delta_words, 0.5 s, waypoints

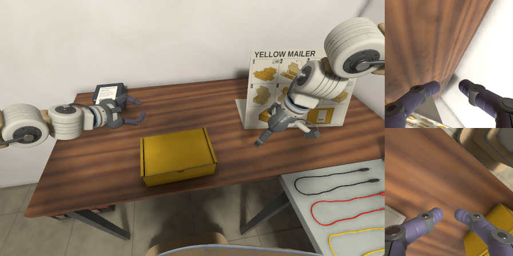R 216 429 313, -18 98 8, -71 -7 -70, 13, tips 0 -15 146, 0 14 147. L -187 416 442, 50 49 72, -37 -63 69, 23, tips 0 21 146, 0 -19 147. Base. Camera 1405, 0 76 65, 100 0 0

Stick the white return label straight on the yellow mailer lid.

R right 4 up 4 tipnear 1 cw 2 tipright 3 open 1t500499500i500500499 L left 121 down 35 away 43 tipaway 25 ccw 10 tipleft 18 open 2t500501500i500499500 B500500500
